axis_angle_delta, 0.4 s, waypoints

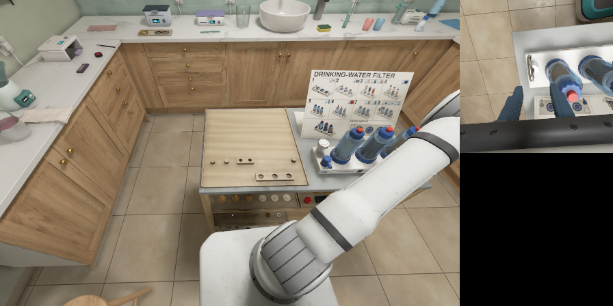R 381 -640 239, 1 0 -100, 8 100 0, 40. Base. Camera -2 143 703, 60 -6 -80, -10 -100 0

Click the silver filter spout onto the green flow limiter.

position: -5.1 5.3 4.3; rotation: 0.14 0.99 0.01 0.5; gripper: 7.0
base: 0.0 0.0 0.0
